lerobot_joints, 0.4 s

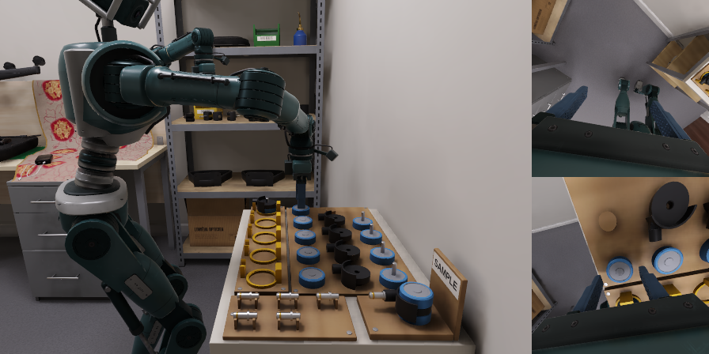R joints 85 48 -105 96 -95 71 -106, 470 -241 42, 0 1 -100, -41 -91 -1, 64. L joints 116 59 -89 126 115 -101 69, 331 217 301, 0 0 -100, 0 -100 0, 110. Torso joints 402. Base. Camera 11 -1088 387, 37 89 -28, 92 -39 -2
{"right_j1.pos": 85.5, "right_j2.pos": 48.0, "right_j3.pos": -105.5, "right_j4.pos": 96.4, "right_j5.pos": -94.9, "right_j6.pos": 71.4, "right_j7.pos": -106.1, "right_grip.pos": 58, "left_j1.pos": 115.9, "left_j2.pos": 59.0, "left_j3.pos": -89.3, "left_j4.pos": 125.7, "left_j5.pos": 114.5, "left_j6.pos": -100.5, "left_j7.pos": 69.1, "left_grip.pos": 100, "t1.pos": 401.7, "forward.pos": 0.0, "left.pos": 0.0, "turn_left.pos": 0.0}

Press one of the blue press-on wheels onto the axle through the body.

{"right_j1.pos": 85.5, "right_j2.pos": 47.3, "right_j3.pos": -105.9, "right_j4.pos": 94.3, "right_j5.pos": -94.3, "right_j6.pos": 70.9, "right_j7.pos": -107.1, "right_grip.pos": 58, "left_j1.pos": 115.9, "left_j2.pos": 59.0, "left_j3.pos": -89.3, "left_j4.pos": 125.7, "left_j5.pos": 114.5, "left_j6.pos": -100.5, "left_j7.pos": 69.1, "left_grip.pos": 100, "t1.pos": 402.0, "forward.pos": -0.3, "left.pos": -0.1, "turn_left.pos": 0.0}
